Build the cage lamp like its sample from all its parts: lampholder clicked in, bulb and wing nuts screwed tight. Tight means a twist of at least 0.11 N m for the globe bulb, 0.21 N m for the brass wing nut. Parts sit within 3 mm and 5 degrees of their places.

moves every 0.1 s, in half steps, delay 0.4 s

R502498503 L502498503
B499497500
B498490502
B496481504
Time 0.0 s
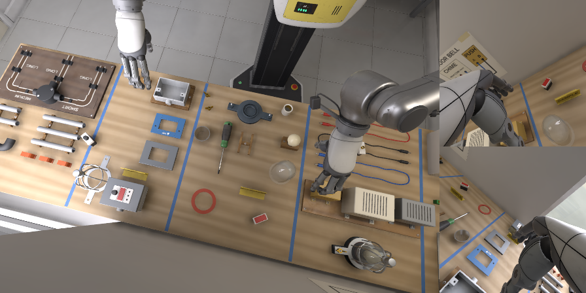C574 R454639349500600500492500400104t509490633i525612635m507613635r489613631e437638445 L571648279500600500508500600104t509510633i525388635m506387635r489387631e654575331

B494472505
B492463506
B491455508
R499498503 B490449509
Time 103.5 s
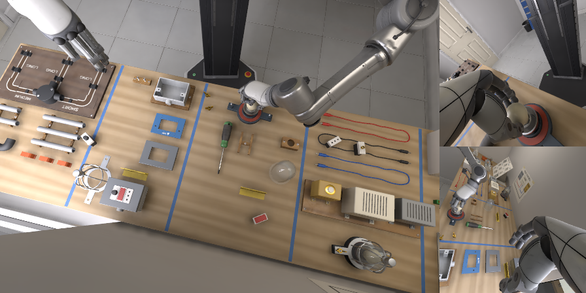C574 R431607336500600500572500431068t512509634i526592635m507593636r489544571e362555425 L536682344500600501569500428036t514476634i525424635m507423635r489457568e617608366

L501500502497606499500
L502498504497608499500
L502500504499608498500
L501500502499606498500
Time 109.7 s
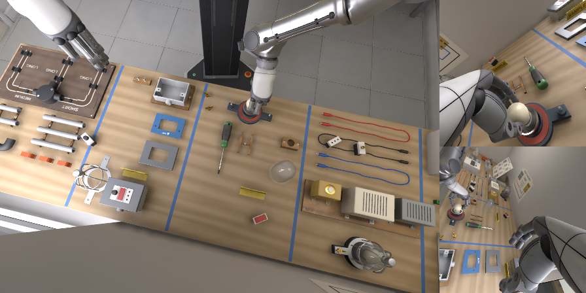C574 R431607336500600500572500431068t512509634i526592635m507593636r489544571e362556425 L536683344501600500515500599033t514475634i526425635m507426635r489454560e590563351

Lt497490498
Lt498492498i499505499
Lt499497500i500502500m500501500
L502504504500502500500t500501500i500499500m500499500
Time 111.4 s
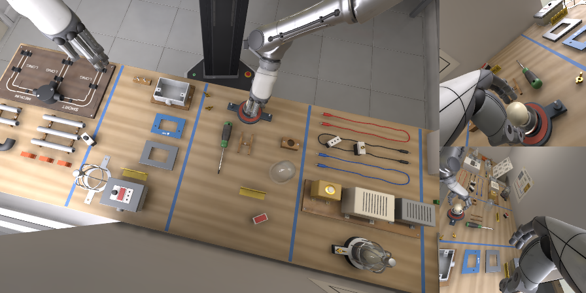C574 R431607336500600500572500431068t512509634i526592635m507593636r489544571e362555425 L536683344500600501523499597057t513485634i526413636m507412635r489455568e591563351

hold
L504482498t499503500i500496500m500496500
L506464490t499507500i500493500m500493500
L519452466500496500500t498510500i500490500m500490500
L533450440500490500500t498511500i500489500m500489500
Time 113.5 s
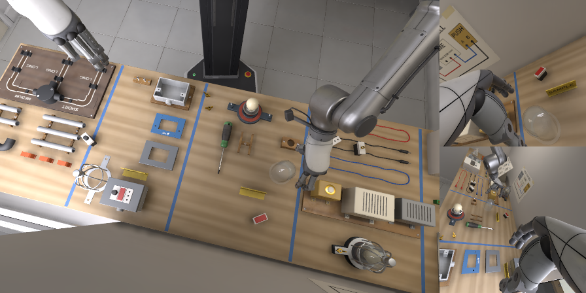C574 R431607336500600500572500431068t512509634i526592635m507593636r489544571e362556425 L567668282500600501496499600098t509506634i525392636m507391635r489457571e608559357

L483532501
L483548501
L486558502
L493560503
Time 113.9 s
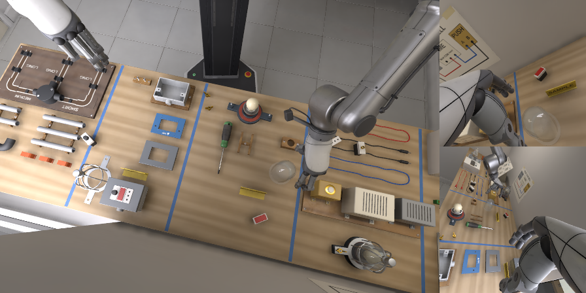C574 R431607336500600500572500431068t512509634i526592635m507593636r489544571e362556425 L565669282500600500496500600098t509506634i525392636m507391635r489457571e607560357

L498554505
L502538504
L502522504
hold
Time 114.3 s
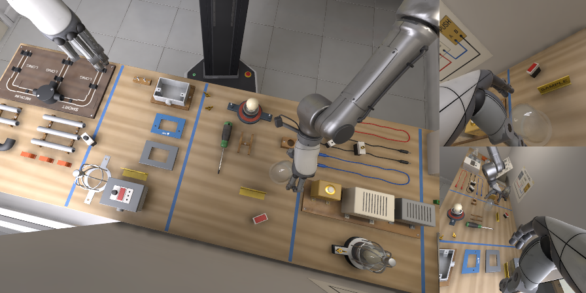C574 R431608336500600500572500431068t512509634i526592635m507593636r489544571e362556425 L562681282500600501496499600098t509506634i525392636m507391635r489457571e602569354

hold
L502498504
hold
hold
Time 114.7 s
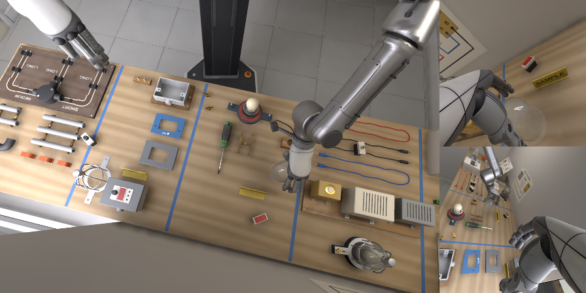C574 R431607336500600500572500431068t512509634i526592635m507593636r489544571e362556425 L562687282500600500496500600098t509506634i525392636m507391635r489457571e601574353

hold
Lt500499500i500501500m500502500
Lt501496500i500504500m500505500
Lm500505500
Li500504500m500505500
Lt501497500i501503500m500505500
Lt501497500i501504500m500505500
Lt501497500m500505500
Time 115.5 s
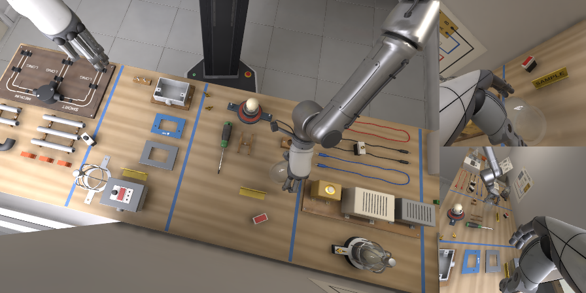C574 R431607336500600500572500431068t512509634i526592635m507593636r489544571e362556425 L562687282500600500496500600093t510504634i525394636m507395635r489457571e601574353

Lt501497500i500503500m500505500
Lt501497500i500503500m500505500
Lt501496500i500503500m500505500
Li500503500m500505500
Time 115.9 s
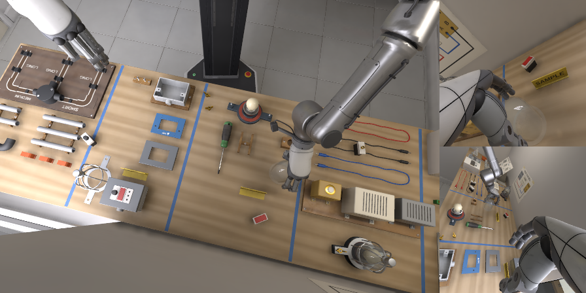C574 R431607336500600500572500431068t512509634i526592635m507593636r489544571e362556425 L562687282500600500496500600083t510500634i526399636m507401635r489457571e601574353

Lt501496500i500503500m500505500
Lt501496500i500504500m500505500
Lm500505500
Lt500501500i500504500m500505500
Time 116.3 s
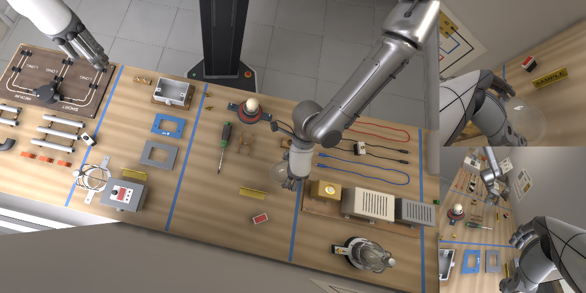C574 R431607336500600500572500431068t512509634i526592635m507593636r489544571e362556425 L562687282500600500496500600074t511496634i526403636m507407635r489457571e601574353

Lt500501500i500504500m500499500
Li500504500m500499500
Li500504500
Li500504500
Li500505500
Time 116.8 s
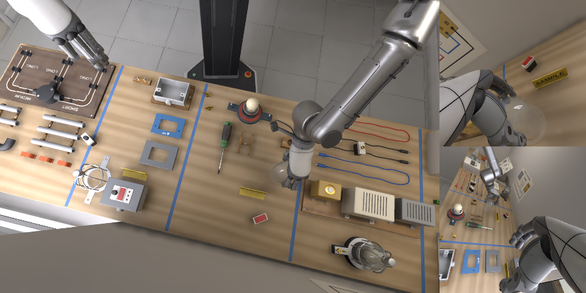C574 R431607336500600500572500431068t512509634i526592635m507593636r489544571e362556425 L562687282500600500496500600068t511494634i526408636m507412635r489457571e601574353

Li500501500
Lt500495500i499501499m500502499
Lt501490500i499503499m500504499r500499498
Lt501487500i499505499m500506499r500500497
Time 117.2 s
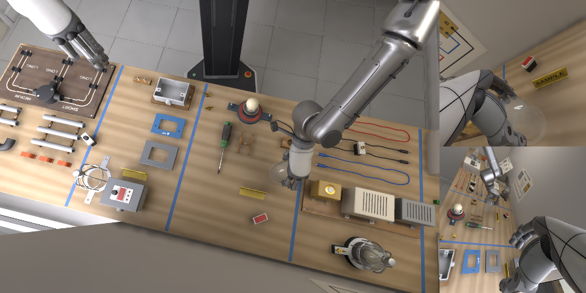C574 R431607336500600500572500431068t512509634i526592635m507593636r489544571e362556425 L562687282500600500496500600066t511494634i526413636m507411635r489457571e601574353

Lt500488500i500506500r500500497
Lt500488500i500508500m500507500r500500497
Lt500488500r500500497
Lt500488499m500506499r500500497
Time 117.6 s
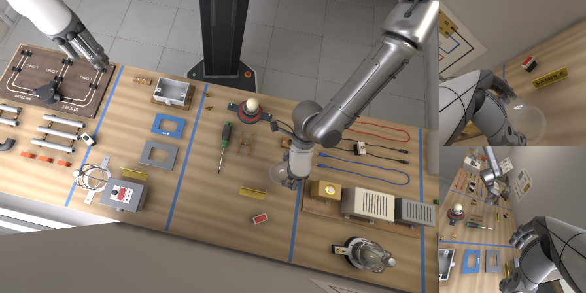C574 R431607336500600500572500431068t512509634i526592635m507593636r489544571e362556425 L562687282500600500496500600064t512492634i525413635m507412635r489456569e601574353

Lt500487500r500499497
L502496504t500487500r500499497
L503482505t500487499i499506499r500499497
L500462509t500487499r500499497
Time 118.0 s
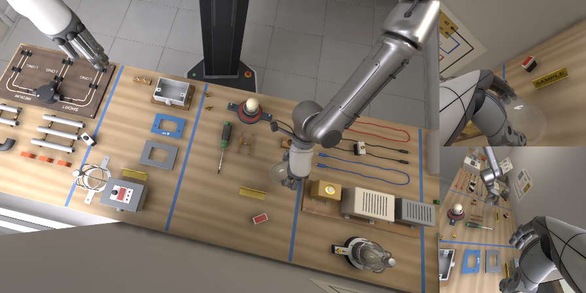C574 R431607336500600500572500431068t512509634i526592635m507593636r489544571e362556425 L562687282500600500496500600063t511493634i526414636m507413635r489456566e601574353

L490440529t500487499
L479426552t500487500r500499499
L473418568t500487500r500499499
L468420582t500487500
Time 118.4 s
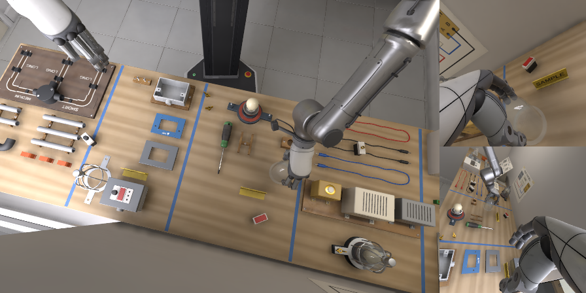C574 R431608336500600500572500431068t512509634i526592635m507593636r489544571e362556425 L562683282500600500496500600063t512493634i526414635m507413635r489455562e602571354

L463432593t500487500e506438517
L460448601t500487500e497448512
L456464607t500487500
L454476613t500487500
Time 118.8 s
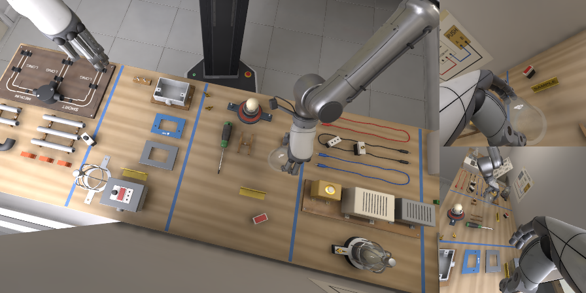C574 R431607336500600500572500431068t512509634i526592635m507593636r489544571e362556425 L556667296500600499496501600063t512493634i526414635m507413635r489454560e607556358

L454482613t500487500
L454484613t500487499
L457490605t500487499e460494486
L462496591t500487499
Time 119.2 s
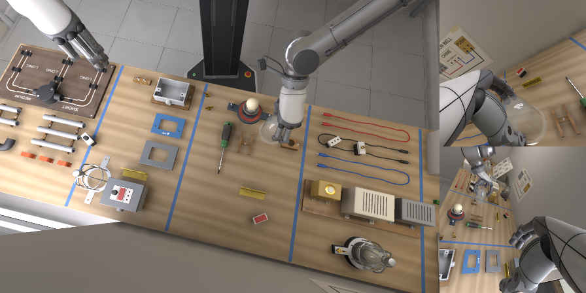C574 R431608336500600500572500431068t512509634i526592635m507593636r489544571e362556425 L547658318500600499496501600063t511493634i526414635m507413635r489454560e607547360

L477514558t500488500
L492530526t500488500
L502524508t500487500
Lt500487500
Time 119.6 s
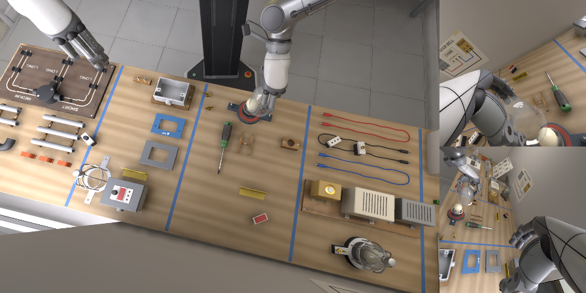C574 R431607336500600500572500431068t512509634i526592635m507593636r489544571e362556425 L538656340500600499496501600063t512492634i526414635m507413635r489454560e599546358

Lt500487500
Lt500487500
Lt499487499
Lt499487499
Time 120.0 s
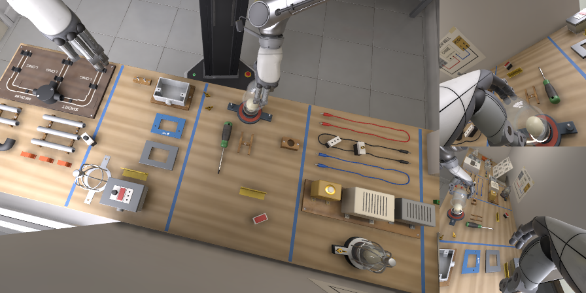C574 R431608336500600500572500431068t512509634i526592635m507593636r489544571e362556425 L537661343500600500496500600063t512493634i526414635m507413635r489454560e597551356

L503506501t499487499
L501520502t499487500
L501538502t499487500
L501552502t499487500
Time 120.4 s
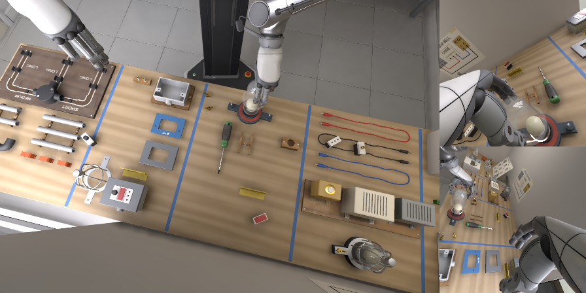C574 R431607336500600500572500431068t512509634i526592635m507593636r489544571e362556425 L536660343500600500496500600063t512493634i526414635m507413635r489454560e597550356

L499556503t499487500
L499550503500500500500t499487499
L502542504t499487499
L504538503t499487499
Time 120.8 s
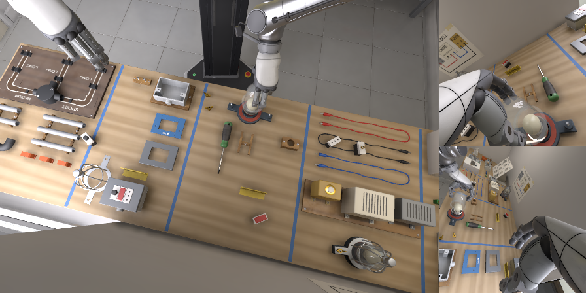C574 R431607336500600500572500431068t512509634i526592635m507593636r489544571e362556425 L536668343500600500496500600063t512493634i526414635m507413635r489454560e595558353

L502532504t499488500
L502524504t499487500e491516495
L501516502t499487500
L501510502t499487500
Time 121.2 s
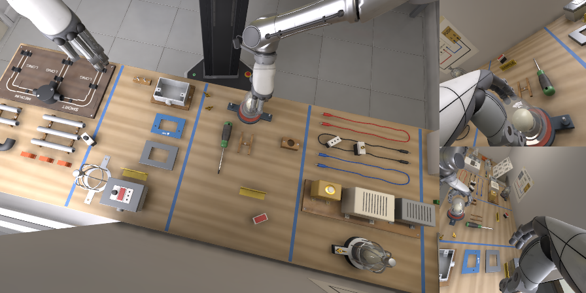C574 R431607336500600500572500431068t512509634i526592635m507593636r489544571e362556425 L536679343500600501496499600063t512493634i526414635m507413635r489454560e594567351

Lt499487499i500506500
L504500503t499487499
Lt499487499
Lt499488500
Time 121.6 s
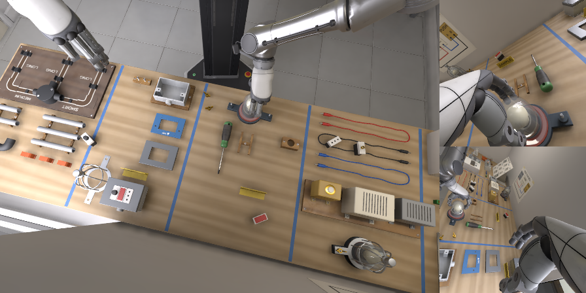C574 R431607336500600500572500431068t512509634i526592635m507593636r489544571e362556425 L536683343500600501496500600063t511493634i526414635m507413635r489454560e592570351

Lt499488500
Lt499494500i500503500m500503500
L502500504t500499500i500499500m500500501
Lt500501500m500499500
Li500499500
Lt500501500i500499500m500499499
Lt500501500m500499500
Lt499505500i500495500m500494500r500500501
Lt499507500i500489500m500490500r500502505
Lt499508500i499487500m500488500r500501506
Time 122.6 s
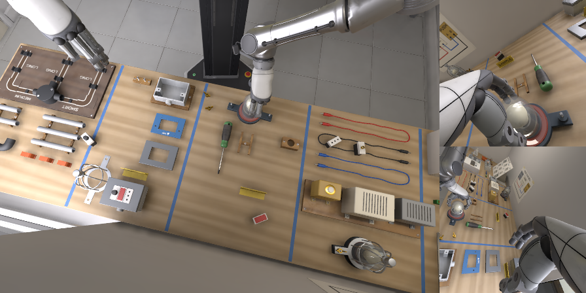C574 R431607336500600500572500431068t512509634i526592635m507593636r489544571e362556425 L536683343500600500496500600067t511495634i527412636m507411635r489454560e592571351

Lt499504500r500501506
Lt500501500r500501506
Lt500498500r500501505
hold
hold
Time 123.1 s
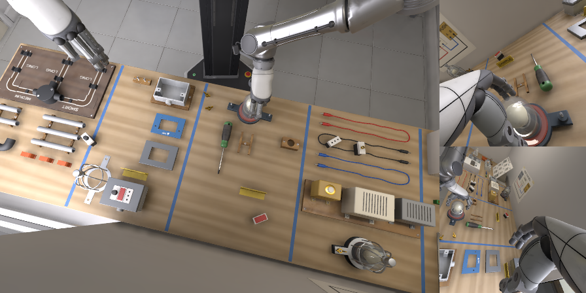C574 R431607336500600500572500431068t512509634i526592635m507593636r489544571e362556425 L536684343500600501496499600088t510503634i526399636m507399635r489455566e592571351

hold
R500488500t500502500i500498500m500498500 L501480502
R497482493500498500500t501505500i500495500m500495500 L504460500
R485504474t501509500i500492500m500491500 L522440490
R473536453t501505500i500495500m500495500 L543426473500496500500
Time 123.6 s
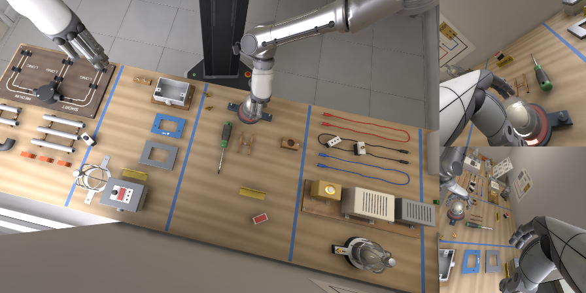C574 R431607336500600500572500431068t512509634i526592635m507593636r489544571e362556425 L536684343500600501496499600087t510501634i526398636m507398635r489456571e592571351

R464560435500498500500t501504500i500495500m500494500 L577432452500492500500
R460570426500496500500t501503500i500496500 L608446439500490500500
R458574422t501504500 L624454443500488500500e596440561
R458572422499498503500t500502500i499498500m500498499 L628456457500488500500e584448564
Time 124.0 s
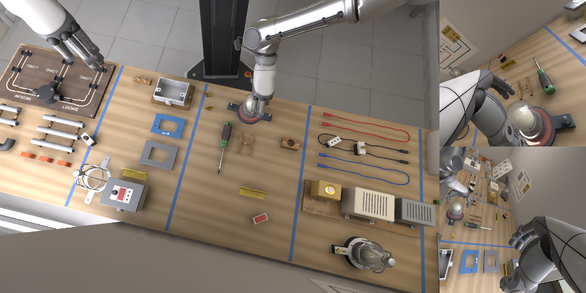C574 R428608331500600500573500431056t513515634i526586636m507587636r489544571e362559421 L539674341500600500495500600087t510501634i526398636m507398635r489456571e598559354

R455574424499496503500t500507500i499496500m500495499r500500498 L625458478500488500500e580456570
R453574425t500501500i500499500m500499500r500499500 L623460499500488500500e585468579
R455572424496498502500i500501500m500501500r500500501 L623460521500488500500e599486597
R457572423496498502500r500500501 L622460537500488500500e605502614
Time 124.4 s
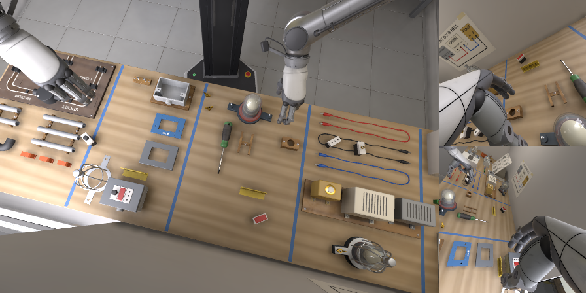C574 R418623315501600501574500433047t513519634i526582636m507582636r489544571e364571409 L562662329500600500487499599087t510501634i526398636m507398635r489456571e619546367

R457574423498496501500i500501500 L612464548499488498500e594508617
R457570423 L598470551499490498500e575512610
R460564430497498504500 L571478541502494499500e554514589
R465554441497498504500 L545484529502496499500
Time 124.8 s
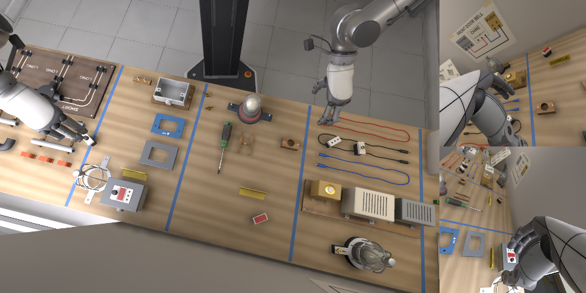C574 R408640297501600501576500435044t514521634i526581636m507581635r489543571e370584395 L588653329499600500479499598087t510501634i526398636m507398635r489456571e641542389

R475540457 L523492516
R484526472
R489512487 L499498503
hold
